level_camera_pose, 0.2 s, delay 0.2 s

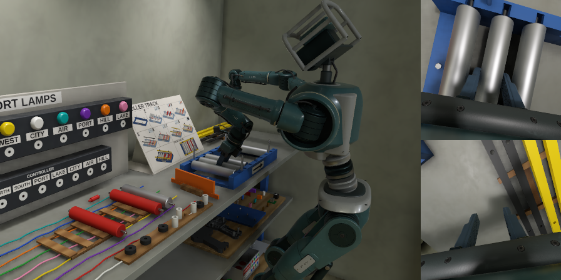R 143 394 1980, 0 100 0, -68 0 73, 44. L 61 505 1439, -38 90 22, 50 0 86, 37. Base. Camera 1365, 1 27 96, 100 -4 0
R536599745500600500432500573044 L515626610462590522550500586037 B500500500

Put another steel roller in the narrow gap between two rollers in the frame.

L515626610462590522550500586052
